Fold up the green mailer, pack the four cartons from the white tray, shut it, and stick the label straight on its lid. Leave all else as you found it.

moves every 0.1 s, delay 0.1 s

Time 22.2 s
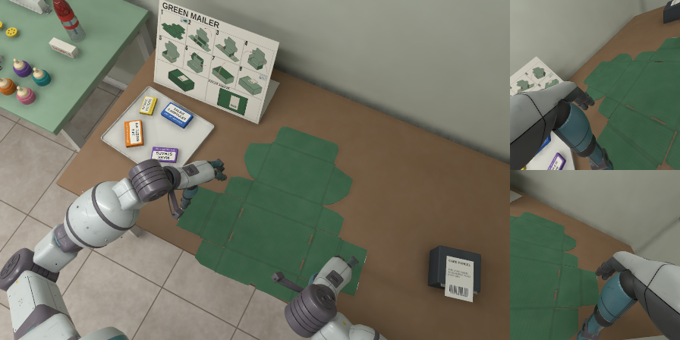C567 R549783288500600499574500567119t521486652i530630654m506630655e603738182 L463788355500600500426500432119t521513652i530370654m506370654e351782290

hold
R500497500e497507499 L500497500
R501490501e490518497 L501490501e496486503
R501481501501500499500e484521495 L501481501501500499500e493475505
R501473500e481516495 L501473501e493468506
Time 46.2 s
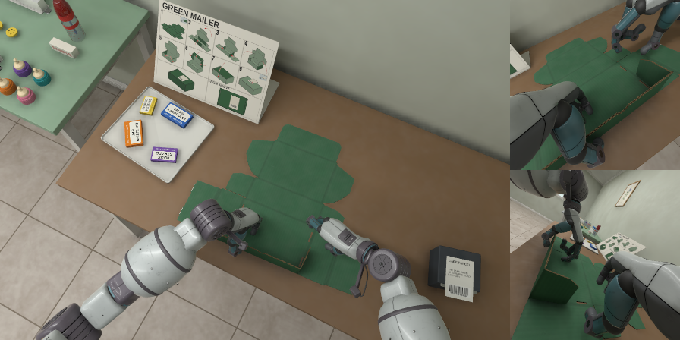C567 R554804327480596521436471571037t523518642i523597644m508554593e595733192 L494811322500594465446470421036t522481641i522402643m509446593e388775254

R519505524
Lt500501501
hold
L500514496
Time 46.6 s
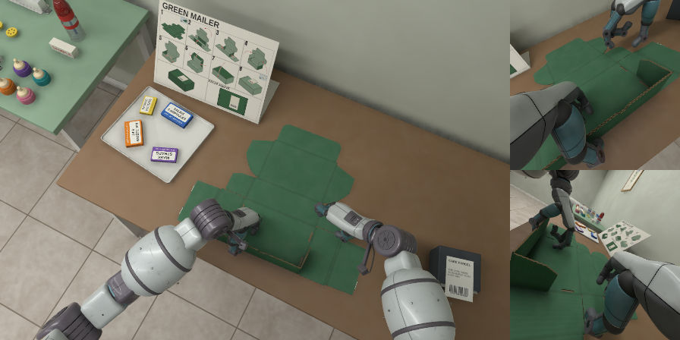C567 R558805333485598516434478572037t523518642i523597644m508554593e593731200 L494811322500594465446470421037t522481642i523402644m509446593e388775254

hold
hold
R501503502
R501505502
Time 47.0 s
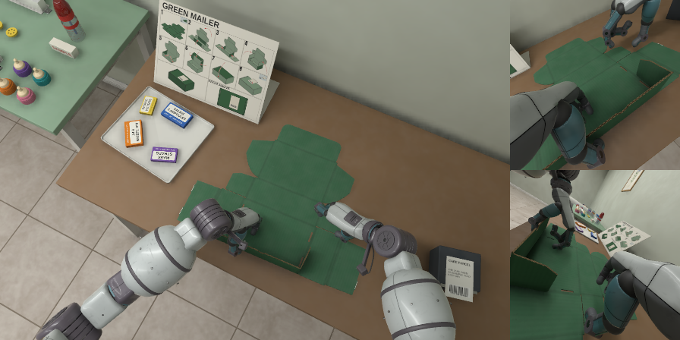C567 R558805333485598516434478572037t523518642i523597644m508554593e593731200 L494811322500594465446470421038t522482642i522402644m509446593e388775254

R501505502
R501504502 Lt500499500
hold
hold
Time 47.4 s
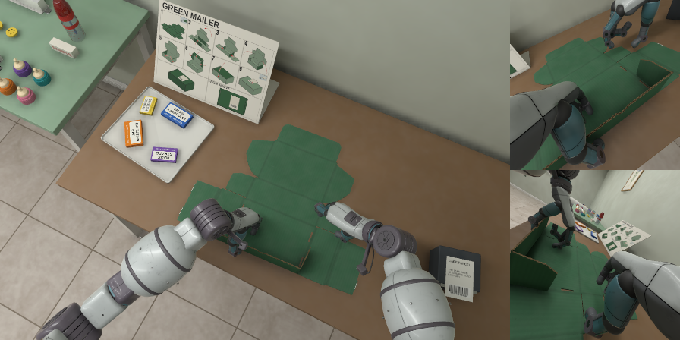C567 R559806333485598516434478572037t523518642i523597644m508554593e593732200 L494811322500594465446470421037t522482642i522402644m509446593e388775254

R503503504499500499500
R513506518495501496500 Lt500499499i498486502
R523508531492501493500
R520506527493500494500
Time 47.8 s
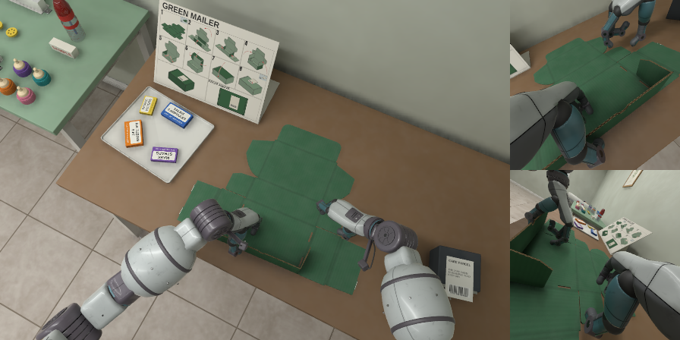C567 R563807339490599511434485573037t523518642i523597644m508554593e590730208 L494811322500594465446470421037t522481642i522402643m509446593e388775254

hold
R503503501
hold
Lt500501500i498486503
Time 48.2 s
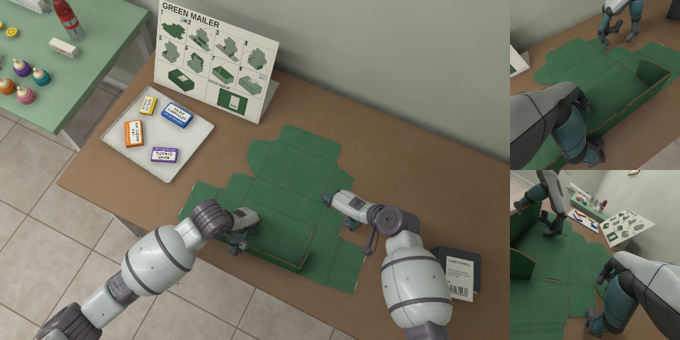C567 R566808341492599508433489574037t523518642i523597644m508554593e589729212 L494811322500594465446470421037t523481641i522402643m509446593e389775254

hold
R500504502 Lt500501501
R499508502501500501500
R498512502502500502500
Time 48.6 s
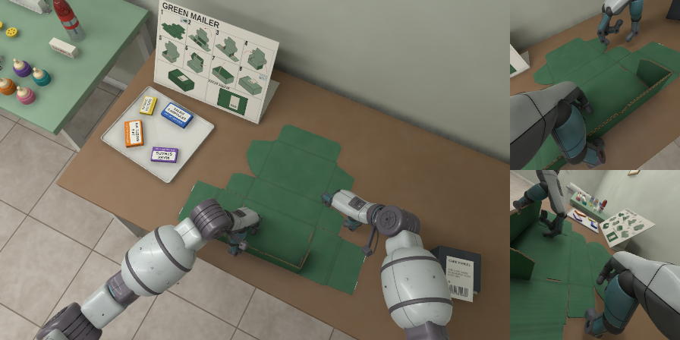C567 R565808342492599509433488573037t523518642i523597644m508554593e588729213 L494811322500593464446470421038t523482642i523402643m509446593e389775254

R498517502 Lt500499500i498487503
R499518502e495505503
R500513502
Lt499499500
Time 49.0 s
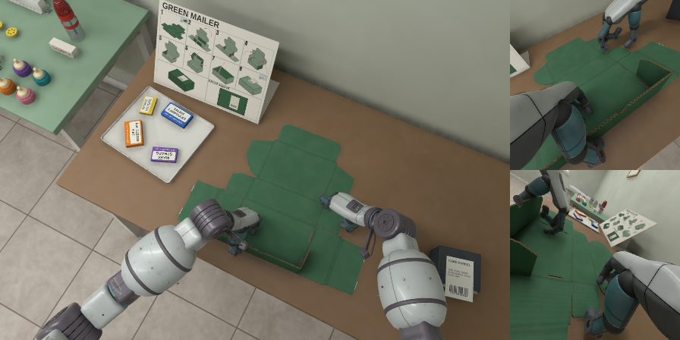C567 R564814342491599510433486573037t523518642i523597644m508554593e586732213 L494811322500593464446470421037t523481642i523402643m509446593e389775254

hold
Li498487504
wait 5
R501503501 Li498486503
R501505501
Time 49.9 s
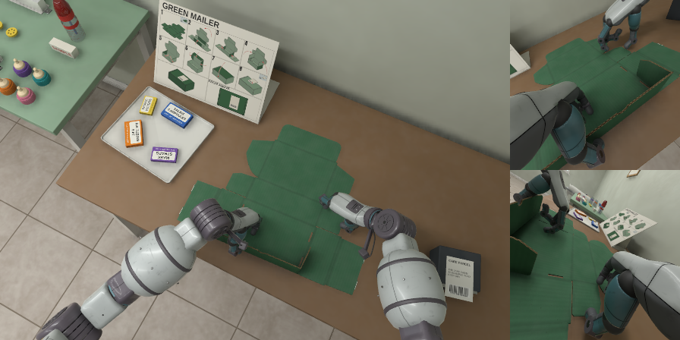C567 R564814342491599510433486573037t523518642i523597644m508554593e586732213 L494811322500594465446470421037t522481642i522403644m509446593e388775254

R501507501 Li498486502
R501508502
R501502501 Lt500500499
Rt499500501
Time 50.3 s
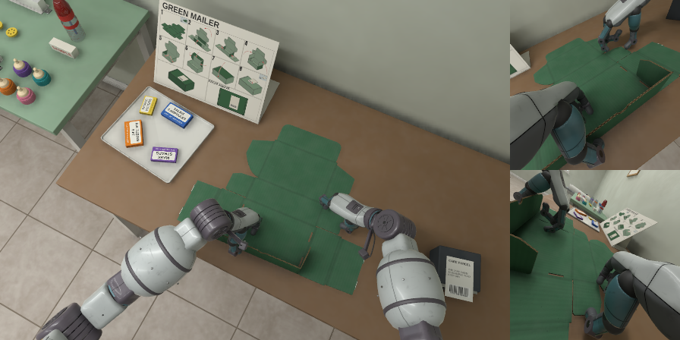C567 R565815342491599510434487573037t523519641i523597644m508554593e586732213 L494811322500594465446470421037t522481642i522402644m509446593e389775254

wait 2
R501502502
Li498487503
R500502502 Lt500500501
R498502503
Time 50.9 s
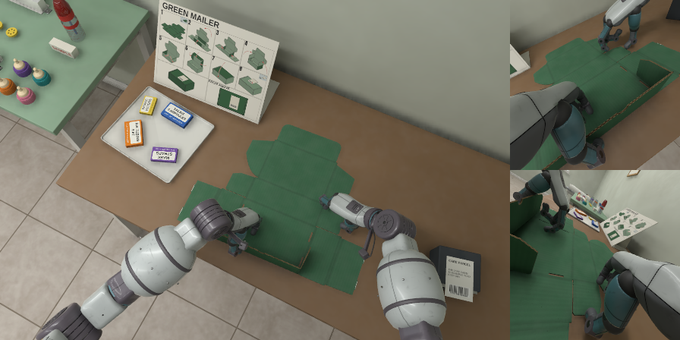C567 R565814342491599510433487573037t523519642i523597644m508554593e586732213 L494811322500594465446470421037t522481641i522402643m509446593e388775254

R497502503
R496502504
R496503503 Lt500499500
R495503503 Li498487503
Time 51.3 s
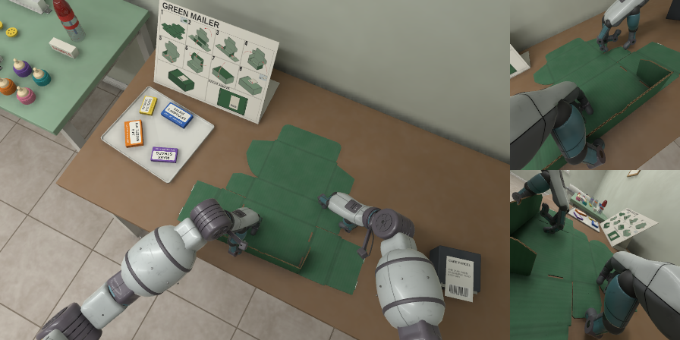C567 R563814342491599510433486573037t522518642i523597644m508554593e586732214 L494811322500594465446470421038t522482642i523402643m509446593e388775254

R496502503
R496502504
R496502504
hold
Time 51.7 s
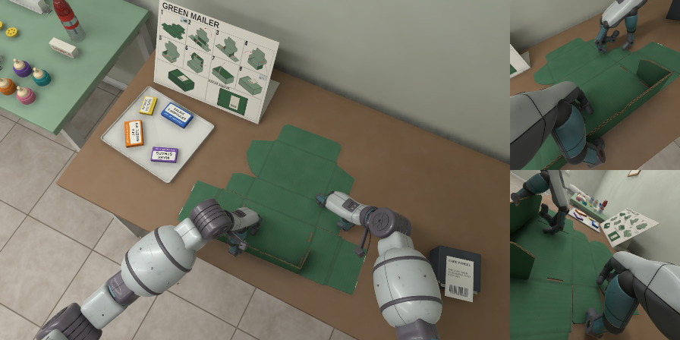C567 R561814343491599510433487573037t522518642i523597644m508554593e585732215 L494811322500594465446470421037t523481642i523402643m509446593e388775254

hold
Li498488502
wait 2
R502503500
R503503499
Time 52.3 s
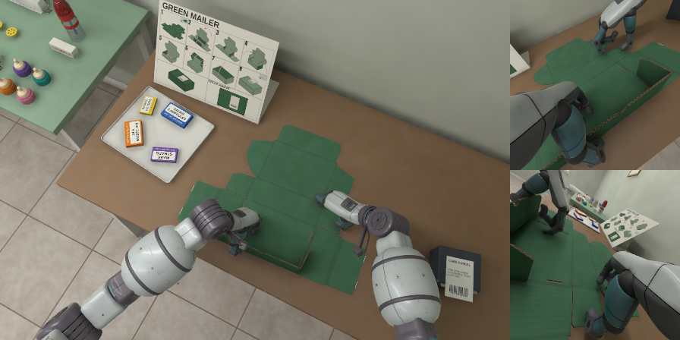C567 R561814343491599510433486573037t522519642i523597644m508554593e585732215 L494811322500593465446470421037t523481642i523402643m509446593e389775254

R503498499500500501500 Lt499500499
R501491500501500502500
R498482501503500504500 Li498488503
R496478501507500506500
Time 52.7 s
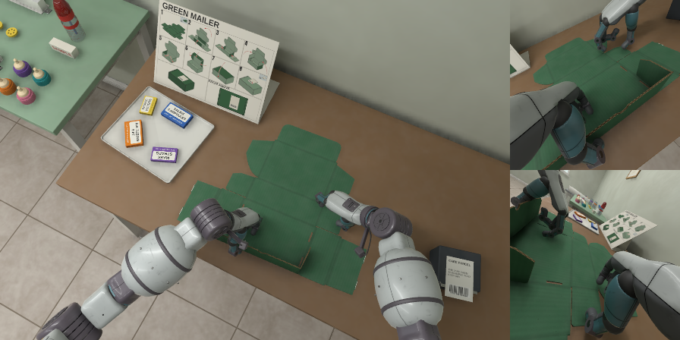C567 R561810343489599512434483573036t522519642i523597644m508554593e587732212 L494811322500593464446470421037t522481641i523402643m509446593e389775254

R495477502510500509500
R493478502513500512500e501513480
R492481503514500513500
R491484502514500514500 Lt500500501
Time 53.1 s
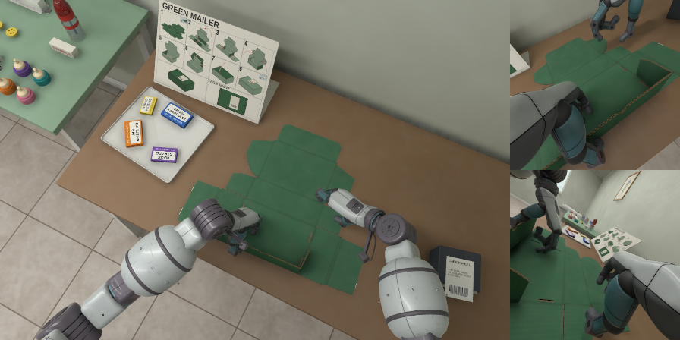C567 R557800344475593528437463569036t522519642i523597644m508554593e588736205 L494811322500593464446470421037t522481641i523402643m509446593e389775254

R489489503514500514500
R487492504514500514500
R482499507511500510500 Lt500499500
R477507510
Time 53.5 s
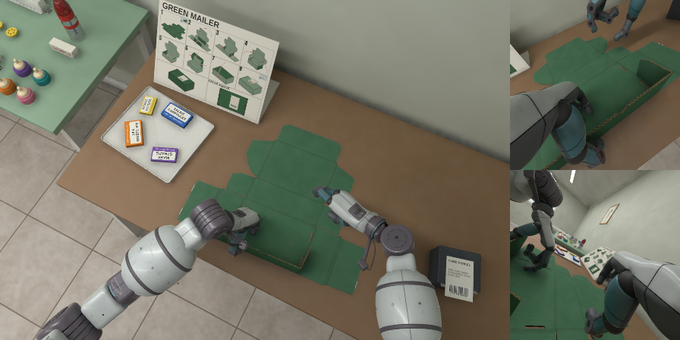C567 R551795346460581543445441560036t522519642i523597644m508554593e581747201 L494811322500593464446470421038t522482642i523402643m509446593e389775254

R475511514498500498500e494501512
R477513515491500492500e505484519 Lt500499500
R480513514487501489500
R481515513485501487500
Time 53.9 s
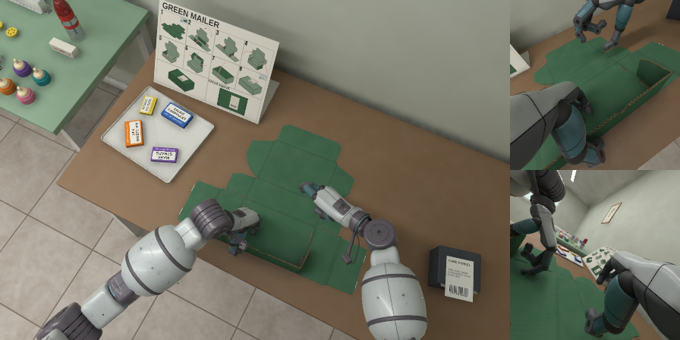C567 R542799350467587536441451565036t522519642i523597644m508554593e581743208 L494811322500593464446470421037t522481642i523402643m509446593e389775254

R482519511486500488500 Li499488504
R483521511487500489500 L500515496
R487524508491500492500
R492521507495500495500
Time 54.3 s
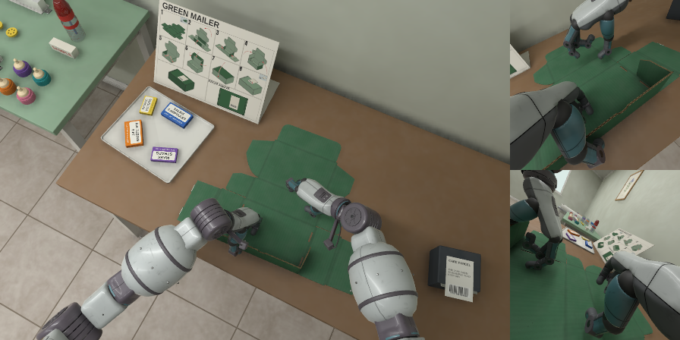C567 R535807353481596521436472571036t522519642i523597644m508554593e579736219 L494811323500594465446470421036t522481642i523403644m509446593e389775254

R497516503
R499508502
Li499487503
L499514496
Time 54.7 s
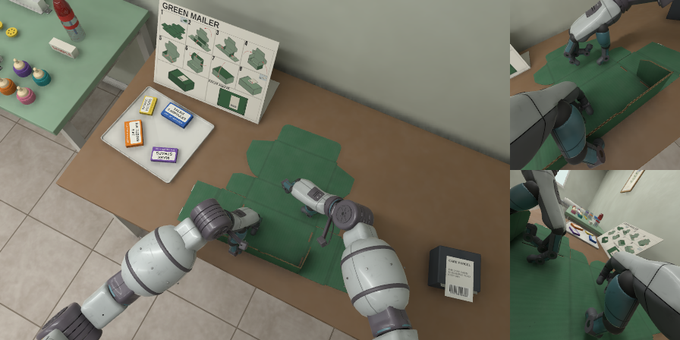C567 R534811354482597519435474572036t522519642i523597644m508554593e578737220 L494811323500594465446471421036t522481642i523403644m509446593e389775254

Li499486503
R500495502e504493502
R498477504498500499500
R498459505497500497500
R503456502497500497500
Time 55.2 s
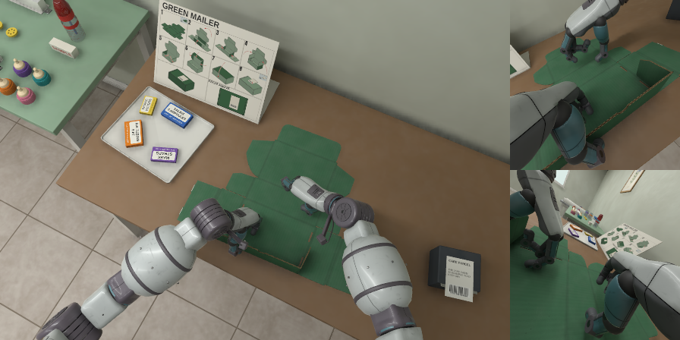C567 R534802355484597518435476572036t522519642i523597644m508554593e581731222 L494811322500594465446470421037t522481642i523403644m509446593e389775254

R514465496497500498500
R531476489e520484487 L500515496
R542486484e520489481 Li499486502
R548498482e517496478
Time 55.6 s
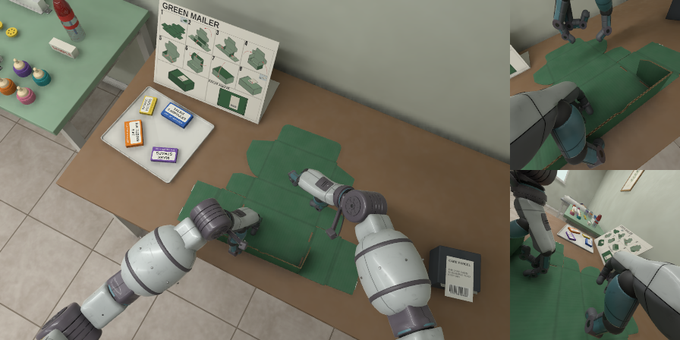C567 R541791352487598516435480573036t522519642i523597644m508554593e587724220 L494811322500594465446470421037t522481642i523403644m509446593e389775254

R546510482e511502480
R544520483e507505483
R539527486498500499500
R528538491496500497500
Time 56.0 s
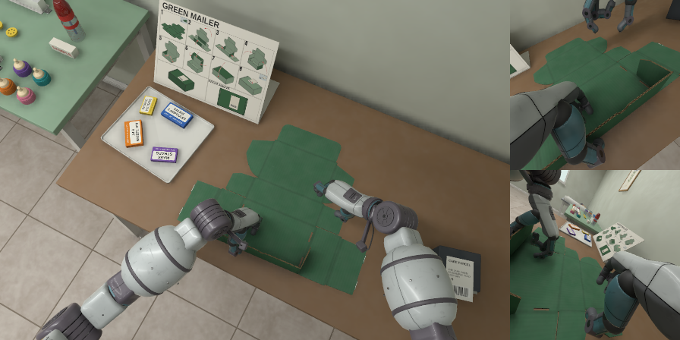C567 R561797343487598515434480573036t522519642i523597644m508554593e592725210 L494811322500594465446470421037t522481642i523402643m509446593e389775254

R515544498495500496500 Lt499500500
R504543501496500497500
R500533502
R500518502
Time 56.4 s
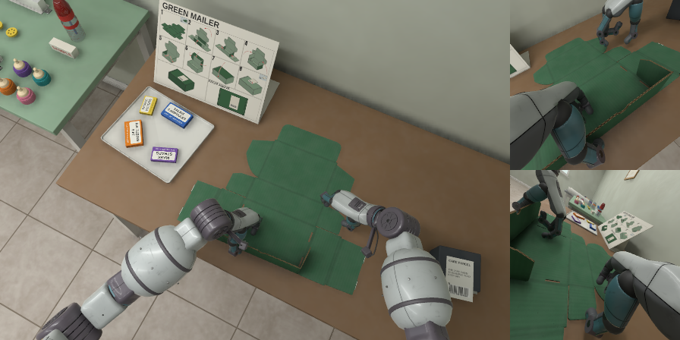C567 R565812342490599510434485573036t522519642i523597644m508554593e587730213 L494811322500593465446470421037t522481642i523402643m509446593e389775254

hold
R501503501 Li499487503
Lt500500499
hold
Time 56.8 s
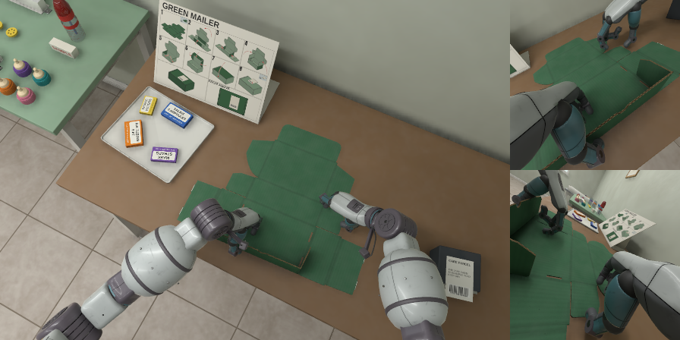C567 R565813342490599511434486574036t522519642i523597644m508554593e587731214 L494811322500593465446470421037t522481642i523402643m509446593e389775254

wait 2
R501505501 Li498487504
R501507501 Lt500500501
R500509501
R501508502
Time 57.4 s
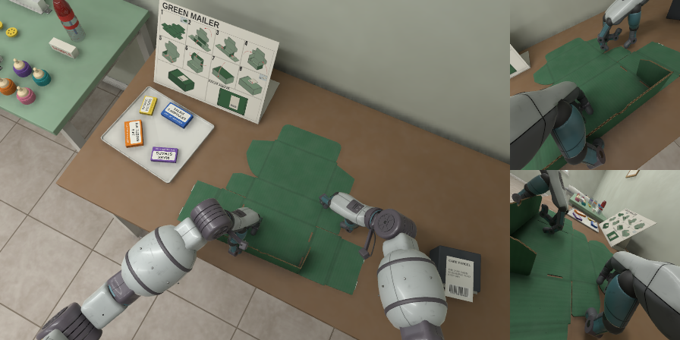C567 R565814342490599511434486574037t522519642i523597644m508554593e586731214 L494811322500594465446470421037t522482642i523403644m509446593e389775254

R501502501
hold
Li499487503
Lt500499500
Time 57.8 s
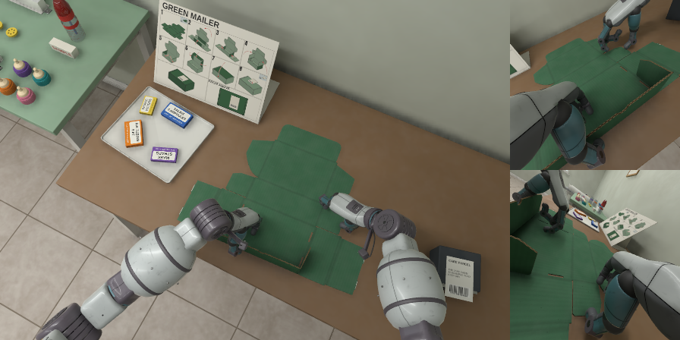C567 R564814342491599510434486574037t522519642i523597644m508554593e586731214 L494811322500594465446471421038t522482642i523403644m509446593e388775254

hold
R501502502t500499500 Lt500499500
R500502503
R498502503 Li499486502
R497502503
R496502503
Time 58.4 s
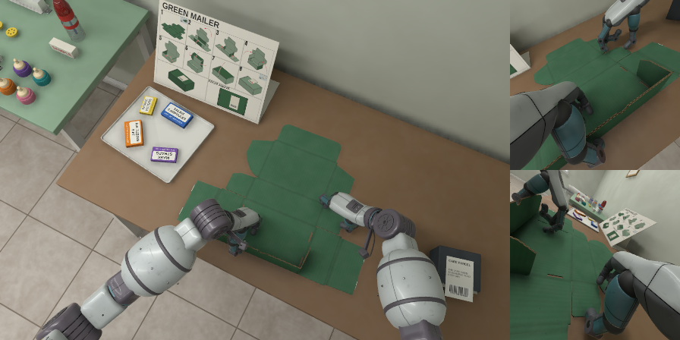C567 R564814342490599510434486574037t523518642i523597644m508554593e586731214 L494811322500594465446471421037t523481642i523403644m509446593e389775254

R496502504
R496502504
R496502503t500501500
R496502503
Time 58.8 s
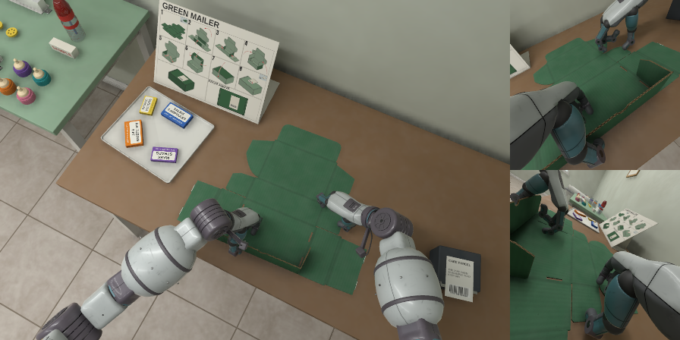C567 R562814343490599511434486574037t522518642i523597644m508554593e585731215 L494811322500594465446470421037t523481642i523402643m509446593e389775254

R496502503
hold
hold
Lt499499499
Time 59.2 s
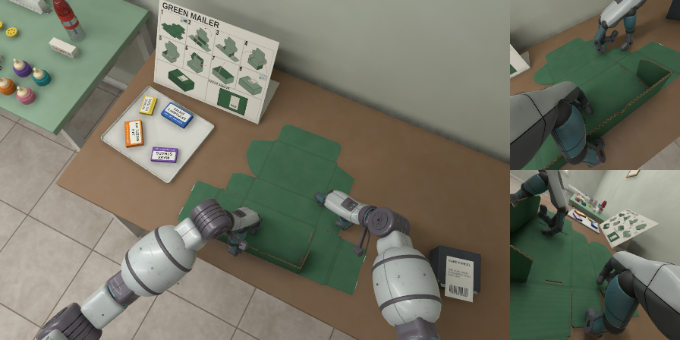C567 R561814344490599511434486574037t523519642i523597644m508554593e585732215 L494811322500594465446470421036t522481641i523402643m509446593e389775254

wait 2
R501503501
R502503501499499500500
R501497501500499500500 Lt500501500
R500489502501500501500
R498481501504500504500
R496477501507500507500 Lt500500501
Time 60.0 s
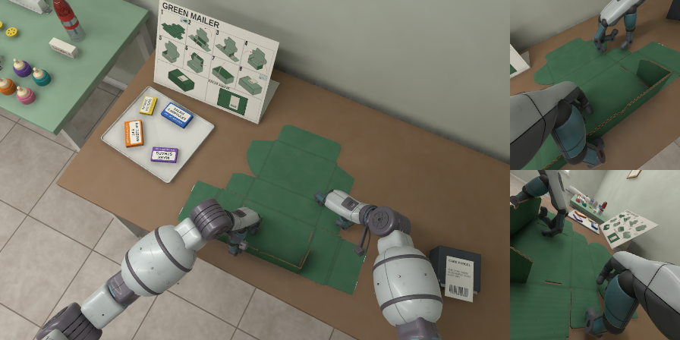C567 R561811344490599512433485573036t523519642i523597644m508554593e586731213 L494811322500594465446470421037t522481641i523402643m509446593e389775254

R495478501511500510500
R493479502513500512500e500515480
R492483502514500514500e495520481 Li499486503
R492484503515500514500e491523484
